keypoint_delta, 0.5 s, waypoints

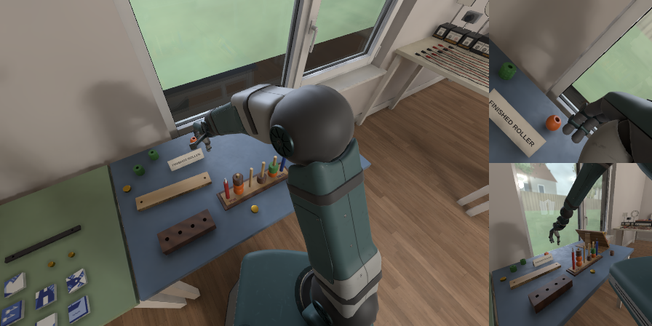R -157 590 523, -4 100 6, -55 -7 83, 52, tips 15 13 124, 24 80 125, 6 81 125. Base. Camera 1530, 0 81 59, 100 0 0

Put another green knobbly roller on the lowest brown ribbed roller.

R312547534501504512474495502t500500500 B500500500
